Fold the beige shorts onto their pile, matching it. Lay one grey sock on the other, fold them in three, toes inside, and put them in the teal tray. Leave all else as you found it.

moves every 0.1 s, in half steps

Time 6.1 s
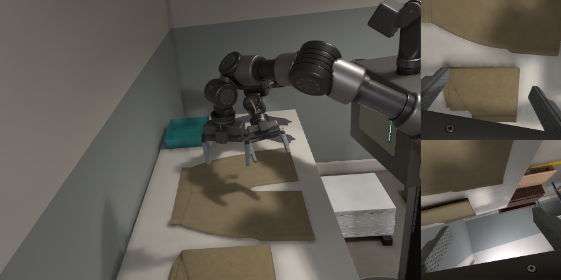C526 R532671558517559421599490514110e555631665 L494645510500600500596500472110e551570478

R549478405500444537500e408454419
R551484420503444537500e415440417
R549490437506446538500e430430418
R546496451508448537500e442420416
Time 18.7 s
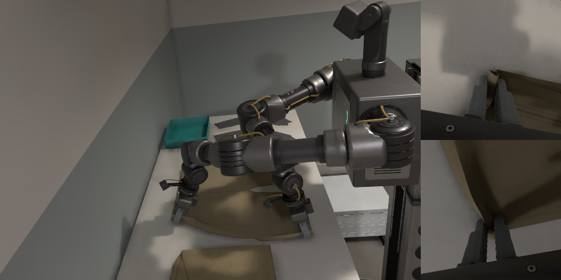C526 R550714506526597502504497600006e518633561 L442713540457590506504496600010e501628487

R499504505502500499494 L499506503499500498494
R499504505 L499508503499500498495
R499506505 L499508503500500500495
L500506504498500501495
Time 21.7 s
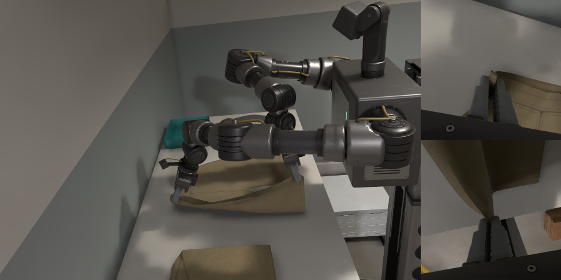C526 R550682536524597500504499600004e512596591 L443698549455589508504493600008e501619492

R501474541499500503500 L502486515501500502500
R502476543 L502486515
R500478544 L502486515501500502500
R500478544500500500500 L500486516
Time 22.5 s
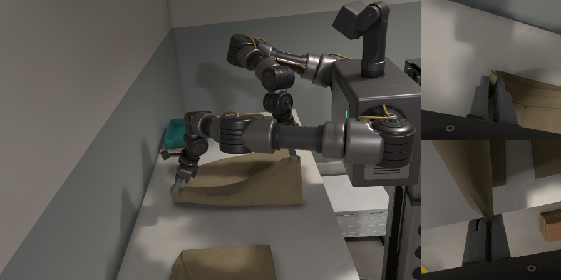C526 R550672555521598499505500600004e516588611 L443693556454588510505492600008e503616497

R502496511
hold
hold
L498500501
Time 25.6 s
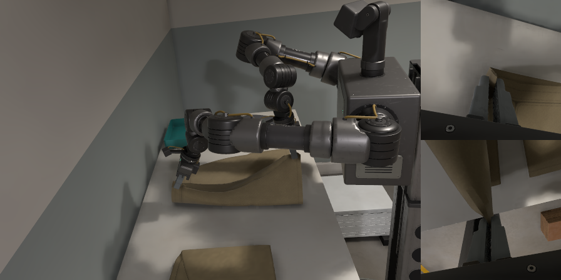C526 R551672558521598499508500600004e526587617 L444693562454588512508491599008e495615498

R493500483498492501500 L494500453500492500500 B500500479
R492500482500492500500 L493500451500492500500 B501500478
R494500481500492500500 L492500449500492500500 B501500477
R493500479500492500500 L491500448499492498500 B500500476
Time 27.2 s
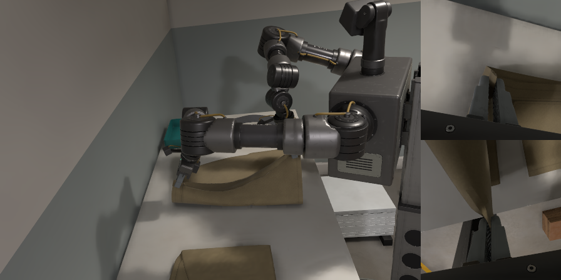C526 R551672558521598498509500600004e546586618 L445693563454588512509491599008e476614497

R494500481500492500500 L491500448497492499500 B500500480
R493500479500492500500 L491500448497492499500 B501500481
R492500482500492500500 L493498451500492500500 B501500482
R493500483500492500500 L493500456500492500500 B500500483
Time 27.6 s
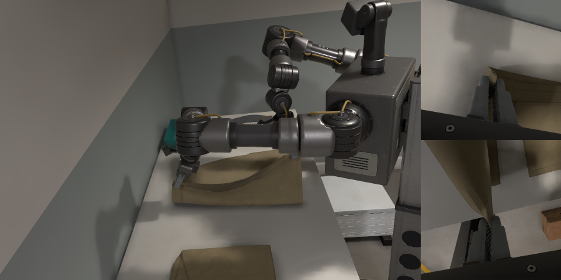C526 R551672558522598498508500600004e549585617 L444692562454588512508491599008e473614497

R495498482501494502500 L494500457500492500500 B500500484
R496498484501494502500 L495500459500494500500 B500500485
R495500487500494500500 L494500462500494500500e497492471 B500500487
R495500487500494500500 L493500465500494500500 B500500489
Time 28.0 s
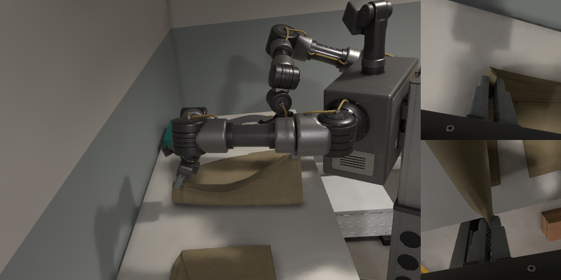C526 R551672558521598499508500600004e552585615 L444693561454588512508491599008e470613497

R495500487498494501500 L495498468500494500500 B500500490
R496500489498496501500 L495500471 B500500491
R498500492500496500500 L496500477498496501500 B500500493
R498500492 L497500479498496501500 B500500495
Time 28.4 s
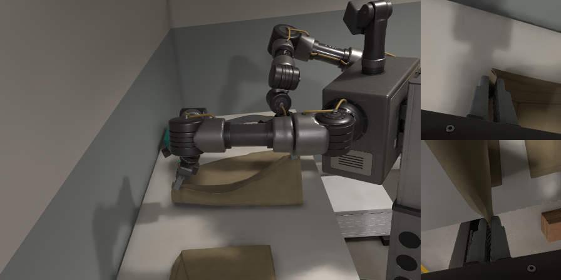C526 R551672557521598499507500600004e554585614 L444693560454588511507491599008e469613496

R498500492500496500500 L497498483500496500500 B500500496
R499498494 L496498486
R500498496 L498498489
R499500498 L499500491500498500500
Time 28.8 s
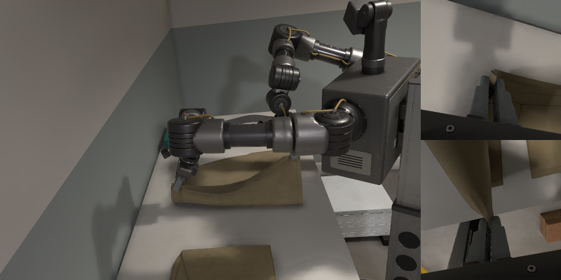C526 R551672556521598499506500600004e554584613 L444692558454588511506491599008e469613494

R499500498500498500500
L499500498
hold
hold
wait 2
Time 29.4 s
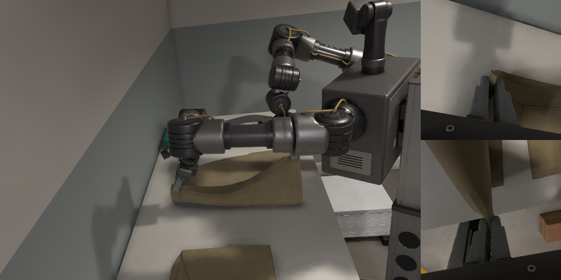C526 R550672556521598499505500600004e554584613 L443693557454588510505491599008e469613493

hold
R500492504 L500496504
R503482510499500503500 L501490509e502484511
R505472518496500505500e519468526 L500482516e503468521
R508464526496500505500e530452531 L500478521497500499500e506460527
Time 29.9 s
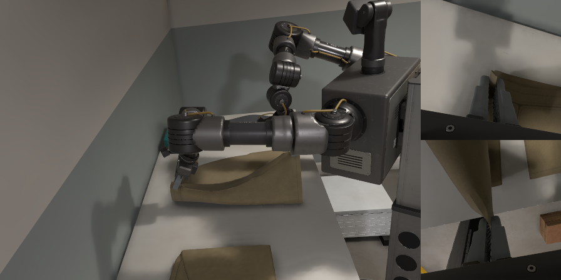C526 R551670557520598498505501600004e556581615 L443691558454588510505491599008e469609496

R507456533494500506500e536454542 L501476525e508458534
R507454535494500506500 L501474530e510458538
R506460538494500506500 L499474531499500498500e512458537
R507468540495500507500 L499476531
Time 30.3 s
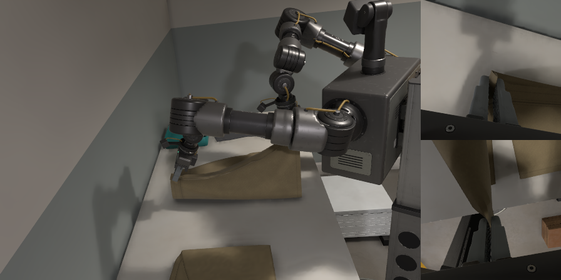C526 R552660565514599494504506600004e564573625 L443686565455589509505492600008e471600503

R506478543495500507500 L499478531497500499500
R504488544494500506500 L500482532497500499500
R504498546493502504500 L500486532
R506502550493502504500 L500488532
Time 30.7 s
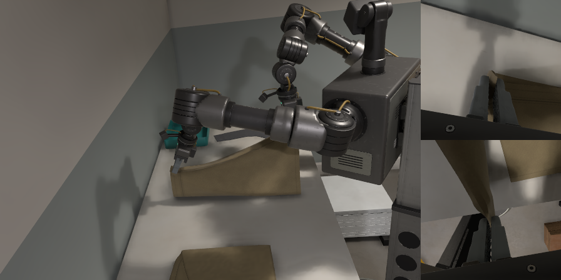C526 R553657575509599489505510599004e571572638 L443682571456589508505494600008e473598510

R505504553494500506500 L500490532497500499500
R504506555494500506500 L501494534
R502510556491502505500 L501498534
R502512556491502505500 L499500535
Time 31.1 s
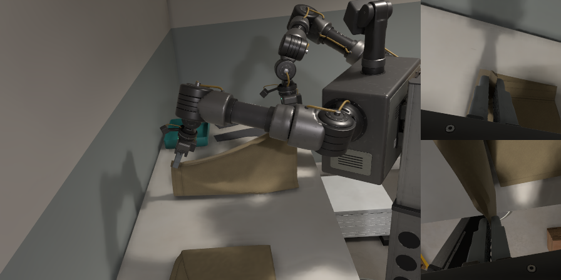C526 R554658585506599485504515599004e579576651 L443680578456590507505495600008e475598518

R501512557493500504500 L500502537
R502512556493500504500 L500504537501500502500
R502514556493500504500e549516550 L501504538
R501514555493500504500e546518545 L501504538
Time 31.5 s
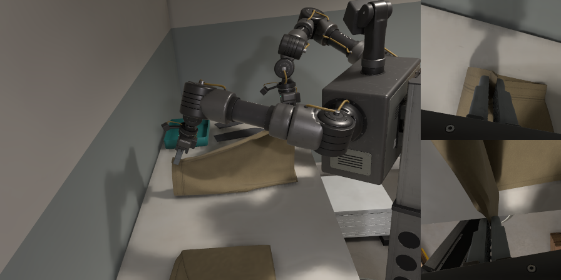C526 R555661599502598478504522598004e589581663 L444681587456590507505495600008e478599526

R501514550494502506500 L503506537
R502516547493502504500 L502508536
R501518546492500502500 L500510537499500503500
R500520544492500502500 L502508536
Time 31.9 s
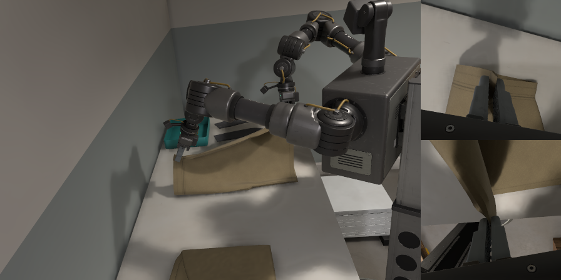C526 R555665609499596473504527596004e598587671 L444683595455589507505495600008e482602534

R502524543491500501500 L503510533501500502500
R503526542491500501500 L501510530
R502530540493500500500 L501512530501500502500
R501534538493500500500 L501514530
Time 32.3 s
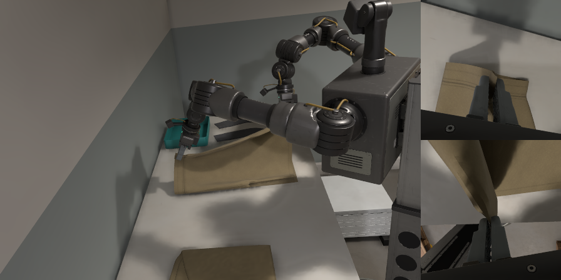C526 R555671619499594467504533594004e606594677 L445685602455589507505495600008e486605541

R501538538491500501500 L500520528499500503500
R501538538492502502500 L500522528
R503540537491502501500 L502524527500500504500
R502544536491500501500 L502526524
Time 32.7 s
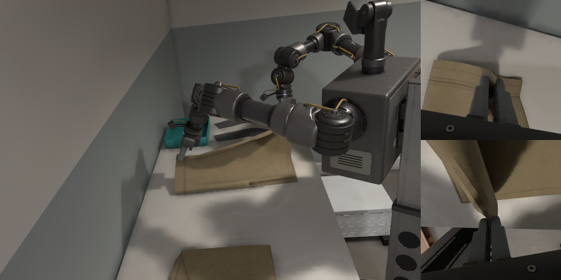C526 R556679627498592461504539592004e611601681 L445690608453588507505495600008e490610548

R500546532493500500500 L501528522
R501546530494500501500 L501530522501500502500
R500544528494500501500 L499528519
R502538524494500501500 L500524516
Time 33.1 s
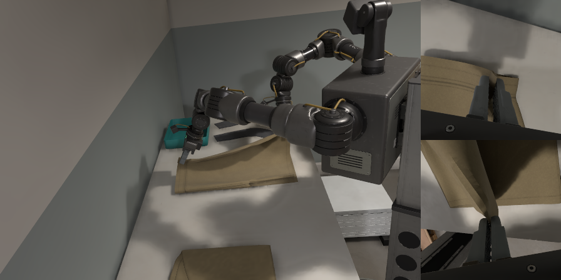C526 R556688633498590456504544590004e614609683 L445696612452588507505495600008e495616553

R501528518496500500500 L500518512
R500520512497500499500 L501512509
L499506503
hold
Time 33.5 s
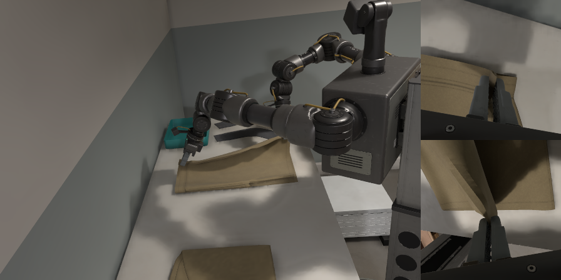C526 R556694637498588453504547588004e614612683 L445699615452588507505495600008e497619556

R502500499
R502500499498500501500
hold
hold
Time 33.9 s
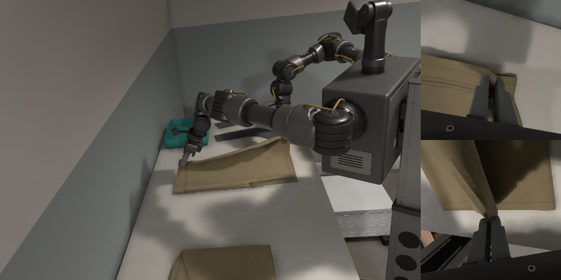C526 R556694637498588453504547588004e615612683 L445700615452588507505494600008e497619556

hold
hold
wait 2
R501506502 L501504502
R500514504 L500510504
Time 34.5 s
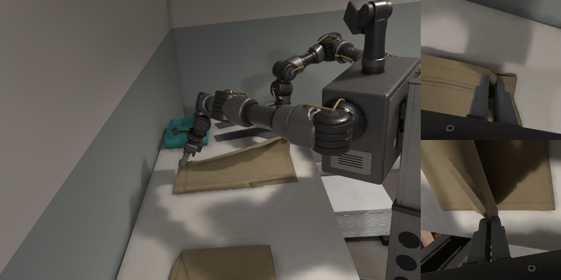C526 R556695637498588453504547588004e615613683 L445700615452588507505494600008e497619556

R500522504 L500516504498500501500
R501526506 L500518504
R501526506 L500518504
R501526506 L501516506501500502500
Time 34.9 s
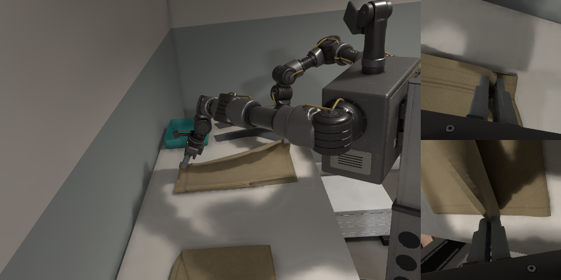C526 R556700638498588453504547588004e614616683 L445703616452587506505495600008e500623558

R500524507 L500516504
R500524507 L500516504
R500526504 L501516506
R501526506500502500500 L501516506
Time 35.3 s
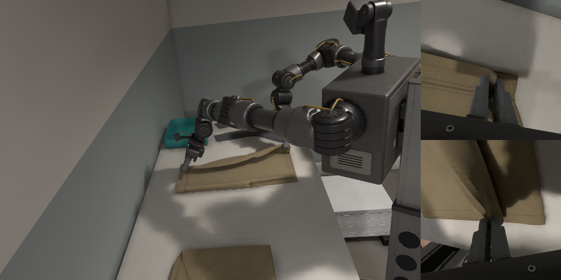C526 R556706640498588453504547588004e614619683 L445707618451587507505495600008e503626560

R501522506 L500516504
R500518504500500500510 L500512504500500500511
R499510503 L501506502
hold
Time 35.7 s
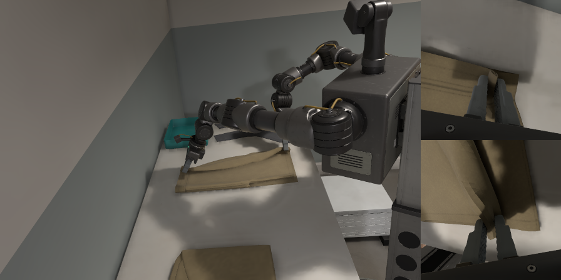C526 R556710641498588453504547588014e613621683 L445710618452587507505495600018e506630562

hold
R501498497500500500508 L500500500500500500508
hold
R500500500500500500508 L500500500500500500508
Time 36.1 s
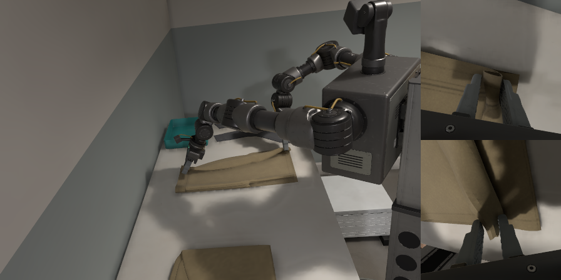C526 R556709640498588453504547588028e613621683 L445710618452587507505495600033e506630562

hold
hold
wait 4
R500500504503500501500 L502500503
R500500512507500500503 L502500508503500501500
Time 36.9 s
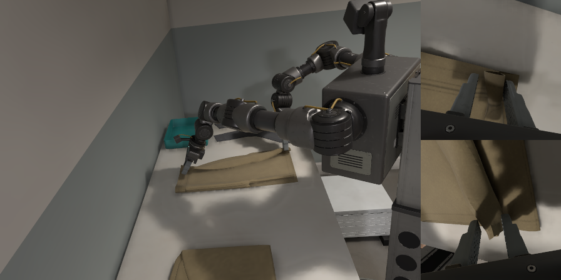C526 R556710641498589454504547588030e613621683 L445710619452587507505495600035e507630563

R500500516510500501500 L502500511507500500500
R499500519512500500504 L500500512507500500503
R500502521513500499500 L501500513506500499500
R500502521513500499500 L502500515506500499500
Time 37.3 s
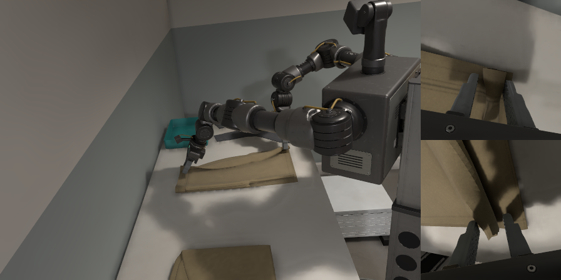C526 R556710645498592461504539592034e613619683 L446710621452587511504490599038e506630562

R501502522513500499500 L500500516507500500500
R500500523513500499503 L502500515507500500500
R500500521513500499500 L501500513509500499500
R499502519513500499500 L499500514509500499500
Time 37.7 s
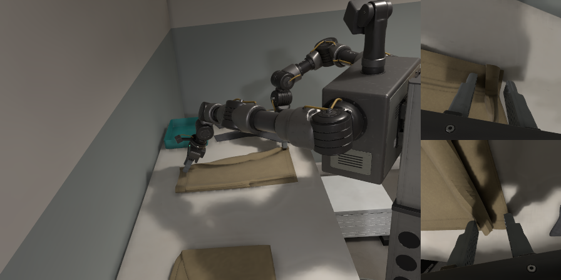C526 R556710650498595470504530595037e612617683 L446710625452586516504485599038e505630562

R499502519513500499500 L499500514507500500500
R500500521513500499500 L503500517506502499500
R501500522513500499500 L502500515506500499500
R500500521512500500503 L503500512507500500500
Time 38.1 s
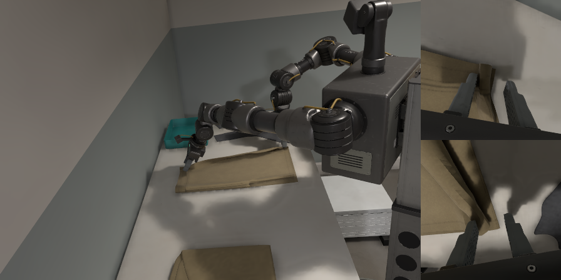C526 R556710654499598480505520598037e610616682 L446710628452586520504480598038e506631562

R500502516512500500500 L502500511507500500500
R500502512509500499500 L500500507504500500500
R500500507504500500500
L500500504
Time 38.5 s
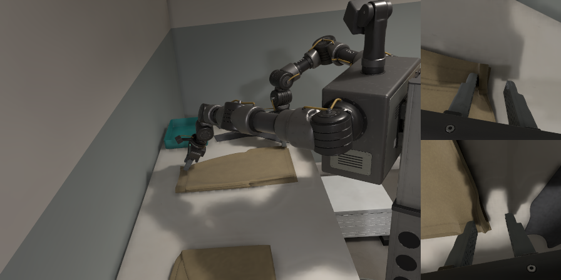C526 R556711657499599486505514599040e610615682 L446710629452585523504476597038e505631561

hold
hold
hold
hold
R500490500502504499503 L502492496499504498504
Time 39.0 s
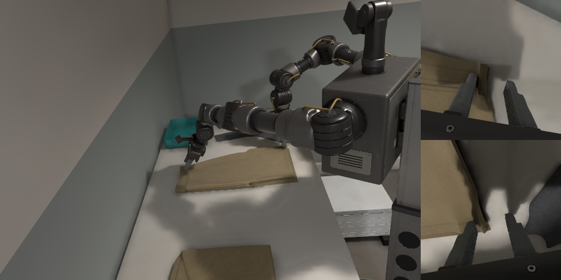C526 R556711657499599486505514599040e610615682 L446710630452585523505476597038e506632562

R497478499502506499505 L506480494496508498507
R494464497502510499500 L511464491492510498500
R492454498503516498505 L516456488488514495505
R490454499505518497500 L521454488485518495500
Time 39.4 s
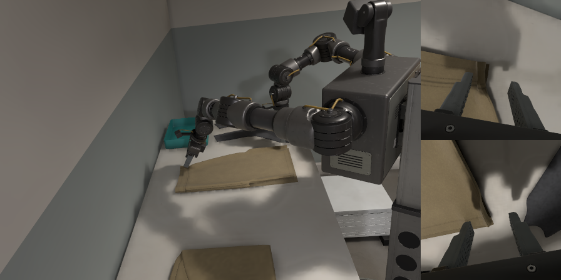C526 R555704657499599488513512598050e610611682 L449704628456587522512482598050e501624559

R486456496504520495503 L523458484483520494500
R484468496502522496500e483476491 L527468482484522493500
R479480496503526498500e483480491 L530478480487524494505
R478488494502526499500e481492490 L533484477487526494500
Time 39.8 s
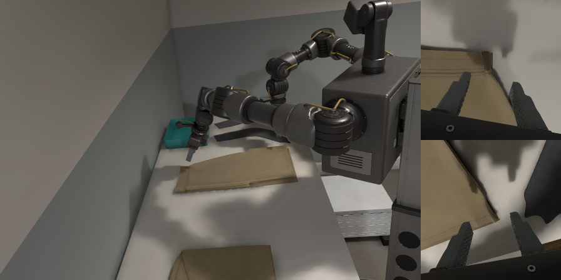C526 R552697657499600490527510596053e606606680 L453697625462591519525491596055e497615556

R475488493501526497505 L534486476489526493500
R473488493502526496500 L536488475490524494500
R473490493503526498500e473488485 L537490472488524495505
R470490492502526499500e472486484 L539488471487526494500
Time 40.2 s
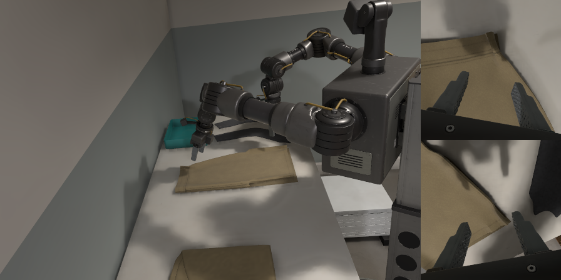C526 R546694655499600492548507588058e601604677 L462694619469594517545499589060e492609550

R468490493502526499505 L540488470489526493500
R467492491503526498500 L543490471489526493500
R467494491503526498500e468492481 L542492469489526493505
R467494491502526499500e467494479 L542494469490526494500
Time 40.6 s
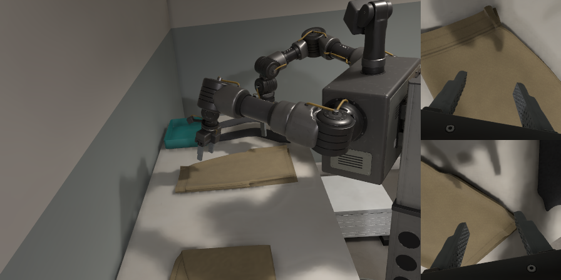C526 R540693653499600494562505578063e594603674 L470692613476596515560503580065e489604545

R467494491502526499505e470494480 L542494469488524495500
R468496488502526499500 L543496471487524494500
R469498490503526498500 L541496472489524493505e499482494
R469500490503526498500e468496477 L538498474490526494500e500478493
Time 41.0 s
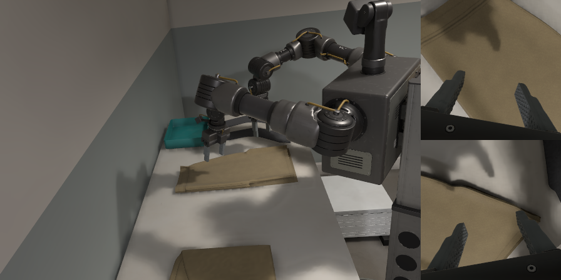C526 R533692651499600495577504564068e588602669 L479691607482598510574506567070e488600543

R469500490502526499500 L539498475490526494500e501486497
R472500491502526499500 L539500475490526494500e500490496
R473502490502526499503 L538502478492526493500
R472506488502526499500e474502478 L537506481494528494500
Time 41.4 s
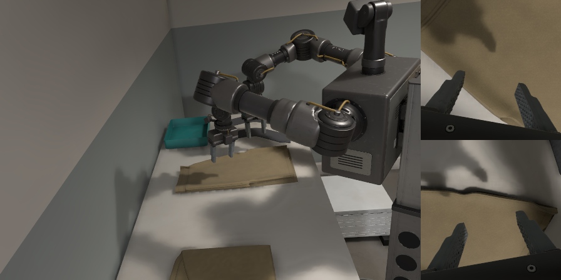C526 R526692650500600497588502548068e581603665 L487691601487599506586508551070e488597541

R471510486502526499500e472498475 L536510482496528493500
R473512485503526501500e472502475 L535514480496526493500
R473514485503526501500 L535518480494526494500
R473516485502526499500 L536518482495528496500
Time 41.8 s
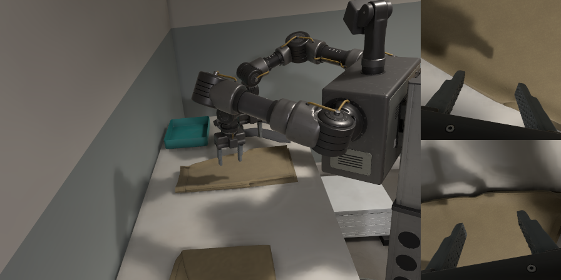C526 R519695646500600498596500527071e575604660 L496694596493600504595505529070e487598540

R473520485500526500500 L535522485495528496500
R473522485501526502500 L534524483496528493500
R475524484503524501500 L534526483496526493500
R478520485502522499500 L529524486495524496500
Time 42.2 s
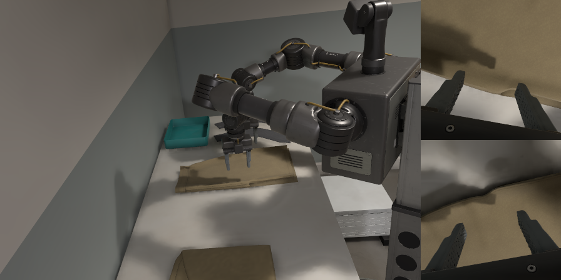C526 R514699644500600499599500510071e570609655 L502698593498600502599502511070e486600541

R480520486502520499500 L525522488495522496500
R485514490501516502500 L520518491498516497500
R492510493501510502500 L513512495499510498500
R496506498500506500500 L507506496
